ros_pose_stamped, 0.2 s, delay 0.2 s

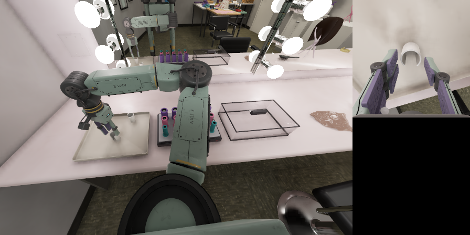R 580 264 77, 0 0 -100, -38 -92 0, 43. Base. Head -6 49. Camera 234 -8 533, 66 -7 -75, -10 -100 0
pose: {position: {x: 0.5795, y: 0.2637, z: 0.0772}, orientation: {x: -0.981, y: 0.196, z: 0.000, w: 0.001}}
gripper: {position: 0.0428}
base: {forward: 0.0000, left: 0.0000, turn_left: 0.000}
head: {pan: -0.099, tilt: 0.851}

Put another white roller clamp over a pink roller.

pose: {position: {x: 0.5796, y: 0.2636, z: 0.0493}, orientation: {x: -0.981, y: 0.196, z: 0.000, w: 0.001}}
base: {forward: -0.0002, left: 0.0000, turn_left: 0.000}
